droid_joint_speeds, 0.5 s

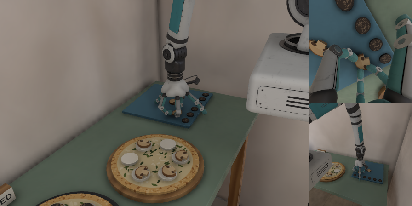R joints 23 56 110 0 15 -110, 478 -180 19, 0 0 -100, 6 100 0, 30, tips 0 -24 133, 108 -35 132, 14 19 133, -13 17 133, -108 -35 134. Torso joints 859. Base. Camera 107 694 574, 41 -78 -47, -89 -44 -5

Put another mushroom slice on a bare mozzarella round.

[0.00, -0.09, 0.05, 0.00, 0.04, 0.00, 0.82, 0.000, 0.000, 0.000, 0.000, 0.000, 0.000, 0.000, 0.000, 0.000, 0.000, 0.000, 0.000, 0.000, 0.000, 0.000, 0.000, 0.000, 0.000, 0.000]
